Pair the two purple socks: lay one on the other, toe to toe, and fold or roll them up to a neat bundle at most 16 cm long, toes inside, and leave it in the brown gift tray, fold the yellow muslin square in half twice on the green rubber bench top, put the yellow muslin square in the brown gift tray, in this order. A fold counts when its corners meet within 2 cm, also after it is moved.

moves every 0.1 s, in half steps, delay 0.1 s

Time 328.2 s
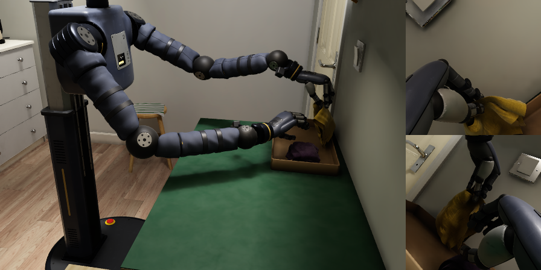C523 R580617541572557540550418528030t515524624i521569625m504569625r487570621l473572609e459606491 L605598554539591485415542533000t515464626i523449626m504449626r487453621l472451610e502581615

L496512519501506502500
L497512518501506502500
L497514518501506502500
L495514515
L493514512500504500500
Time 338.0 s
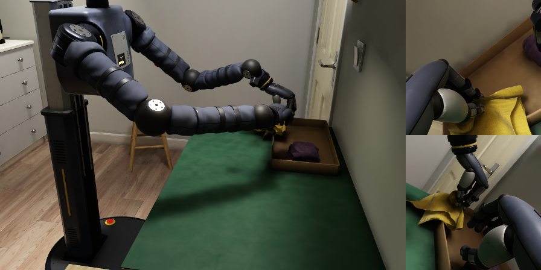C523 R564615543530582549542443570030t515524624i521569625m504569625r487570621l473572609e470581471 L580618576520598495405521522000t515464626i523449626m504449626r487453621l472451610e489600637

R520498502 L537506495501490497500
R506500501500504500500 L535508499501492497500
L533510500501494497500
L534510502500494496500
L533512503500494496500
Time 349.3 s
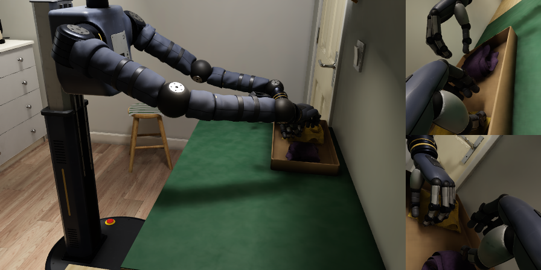C523 R584615540532586539554450568030t515524624i521569625m504569625r487570621l473572609e482574487 L579632565511588454481547586031t514476624i521431625m504431625r487430622l472428610e499588631

L495506484
L496506490e498500504
L497504495
L497494499t502502501
L497484502
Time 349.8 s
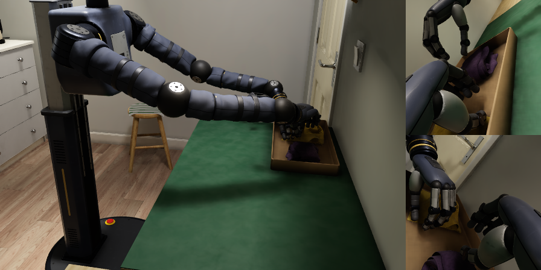C523 R584615540532586539554450568030t515524624i521569625m504569625r487570621l473572609e482574487 L578631563511589455481547586030t515476624i521431625m504431625r487430622l472428610e498589632

L494480509
L490482514t499499500
Lt499498499
hold
L500500500
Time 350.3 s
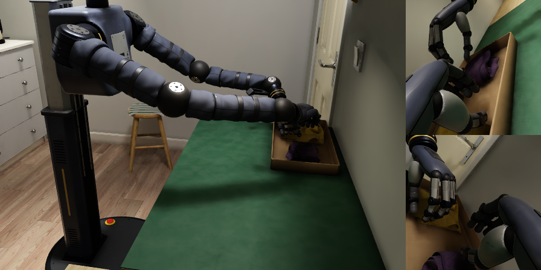C523 R584615540532586539554450568030t515524624i521569625m504569625r487570621l473572609e482574487 L577628565511588455481547586031t516476625i521431625m504431625r487430622l472428610e497590637

hold
L499500503500498500500
L501504509500496500500
L502510515500494500500
L502512511500494500500
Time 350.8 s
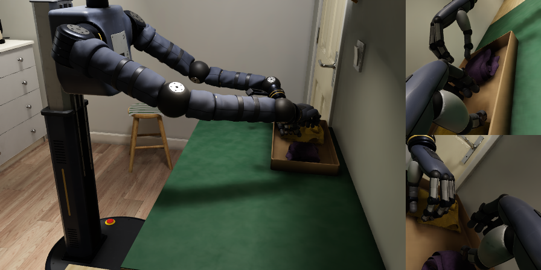C523 R584615540532586539554450568030t515524624i521569625m504569625r487570621l473572609e482574487 L577629566512588455479547586030t516476624i521431625m504431625r487430622l472428610e496591637

L501514502
L499514498
L499512498
L500508500
hold
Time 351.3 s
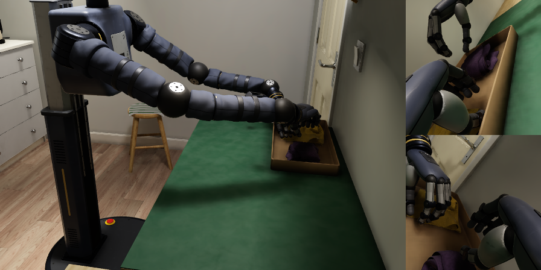C523 R584615540532586539554450568030t515524624i521569625m504569625r487570621l473572609e482574487 L577632567513588455477547585029t516475624i521431625m504431625r487430622l472428610e495592637

L507504496500496500500
L512502492500490500500t499502501
L513502491500488500500
L515502493500488500500
L516504495500488500500t498503501
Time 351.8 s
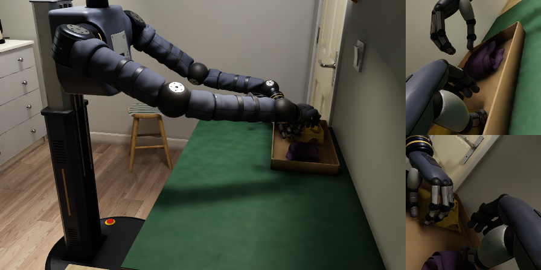C523 R584615540532586539554450568030t515524624i521569625m504569625r487570621l473572609e482574487 L579632566515588456471547584029t516474624i521431625m504431625r487430622l472428610e495592637

L517502494500488500500
L518502495500488500500
L517502496500490500500
L511504498500494500500t498503500
L503502498
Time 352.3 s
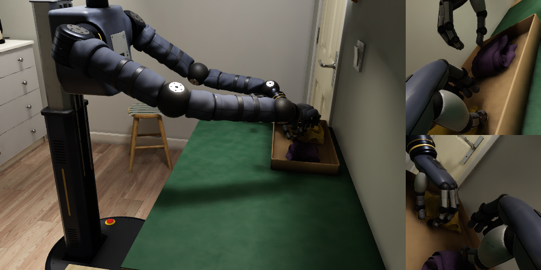C523 R584615540532586539554450568030t515524624i521569625m504569625r487570621l473572609e482574487 L584631565519588458463547580030t516475625i521431625m504431625r487430622l472428610e496592635

L500492500t497503500
L500482500
L500474504499498498500t500500499
L501472509500496500500t501498499
L505472518500492500500t502498500
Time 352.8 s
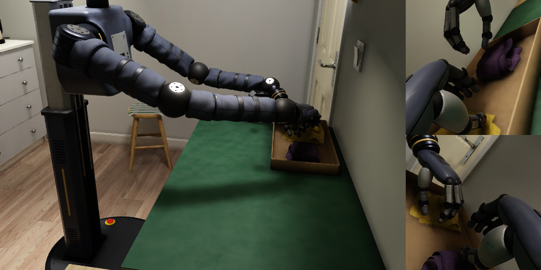C523 R584615540532586539554450567030t515524624i521569625m504569625r487570621l473572609e482574487 L584627565520588458462547580032t514477624i521431625m504431625r487430622l472428610e496592637

L509470525500488500500
L511472536500484500500
L512472537500484500500e494492539
L509482525500490500500e497492525
L503494508500496500500e499496510
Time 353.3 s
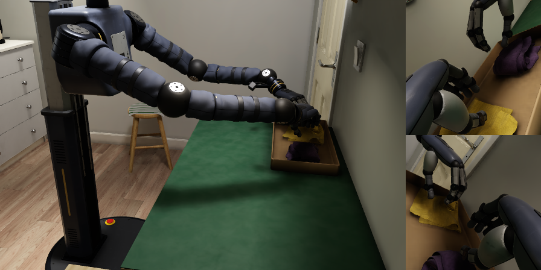C523 R584615540532586539554450568030t515524624i521569625m504569625r487570621l473572609e482574487 L587620574525588461452547575031t515476625i521431625m504431625r487430622l472428610e495591645

hold
hold
L510502496498486497500t500496500i500504500m500504500r500504500l500503500
L518506491494472494500t500495499i500502500m500501500r500506500l500506500
L520508487494466494500t500496500i500503500m500503500r500503500l500503500
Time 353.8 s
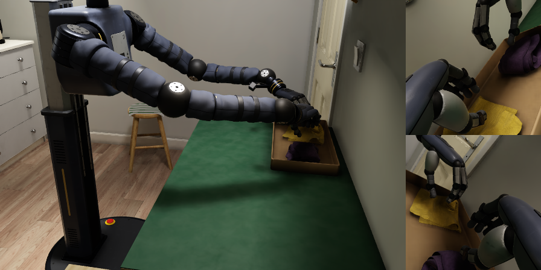C523 R584615540532586539554450568030t515524624i521569625m504569625r487570621l473572609e482574487 L589620573529588462447548570027t515474625i521433625m504433625r487432622l472430610e494591647

L522510486494466494500t500495500i500505500m500505500r500505500l500506500
L519512485493468493500r500505500l500505500
L517512487493470493500t500496500i500505500m500505500r500505500l501506500
L517512487496472493500t500496500i500505500m500505500r500504500
L517514489497476495500t500498500i500501500m500501500
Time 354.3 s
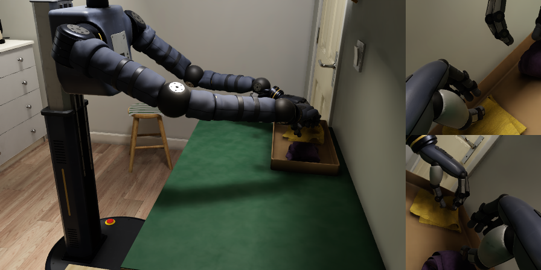C523 R584615540532586539554450568030t515524624i521569625m504569625r487570621l473572609e482574487 L595623570545583467433555549014t515467624i521439625m504439626r487440622l472439610e491596642

L512516490498480497500t500494498i500503499m500502499
L511516491501482497500t500498500i500501500m500501500
L510520494501482497500t500495498i500504499m500502499
L509522492501486497500t501492498i499505499m500503499
L506524491501488497500t499500500i499500500m500501500
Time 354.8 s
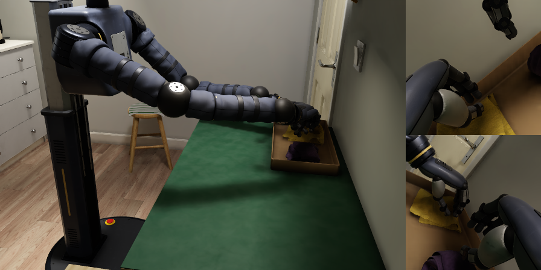C523 R584615540532586539554450568030t515524624i521569625m504569625r487570621l473572609e482574487 L598628568552581475427558535004t515461623i521443625m504442625r487442622l473440610e486604628

L506522494499490498500t500498500i500501500
L508516495t499505502i501498501
L514504496
L514498496501500497500
L514498496i500499500
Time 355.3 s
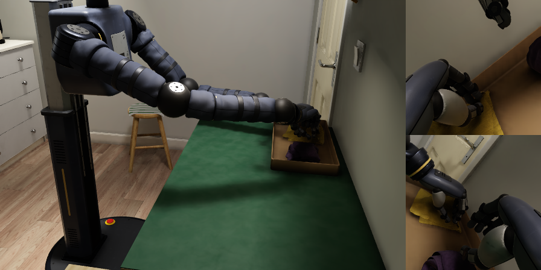C523 R584615540532586539554450568030t515524624i521569625m504569625r487570621l473572609e482574487 L601631566554581477425559531005t515463624i521443625m504442625r487442622l473440610e485605620

L514500496499500498500
L516498495498500497500
L514500496
L514498496
L514500496
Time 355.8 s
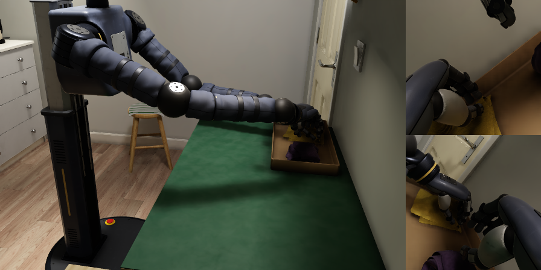C523 R584615540532586539554450568030t515524624i521569625m504569625r487570621l473572609e482574487 L605631565556579476427561531006t515463624i521442625m504442625r487442622l473440610e489601618

L514500496501500497500
L510500496
hold
L500498500
hold
hold
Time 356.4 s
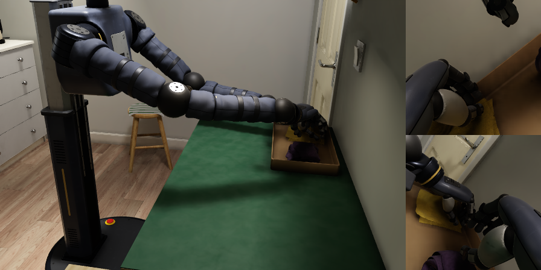C523 R584615540532586539554450568030t515524624i521569625m504569625r487570621l473572609e482574487 L607631564557579477428562531006t515463624i521442625m504442625r487442622l473440610e491598616

hold
L503502501
L504504500
L506504498
L505504497
hold
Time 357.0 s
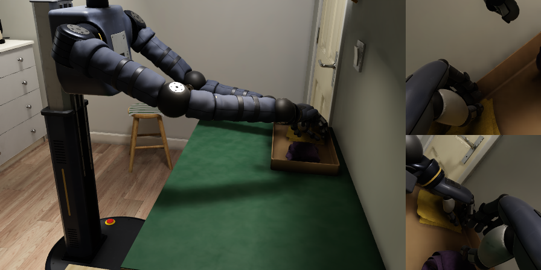C523 R584615540532586539554450568030t515524624i521569625m504569625r487570621l473572609e482574487 L609632564557579477427562531006t515463624i521442625m504442625r487442622l473440610e492596616

Lt500501500
L500492500
L498482501t501502500
L498470504501502502500
L494462506500506504500t501500500
